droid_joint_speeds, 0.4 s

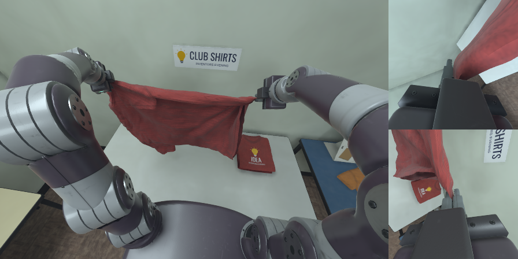R joints 0 -7 2 113 14 29 -107, 481 -167 757, 70 11 -70, 70 9 71, 6. L joints 33 4 3 99 10 30 -103, 479 435 755, 64 30 -71, -63 -32 -70, 8. Torso joints 979. Base. Camera 13 11 1091, 64 10 -76, 15 -99 0

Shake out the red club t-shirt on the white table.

[0.01, -0.03, -0.08, -0.06, -0.05, 0.16, 0.06, 0.96, 0.00, -0.03, -0.07, -0.05, -0.09, 0.14, 0.10, 0.94, 0.002, 0.000, 0.000, 0.000]
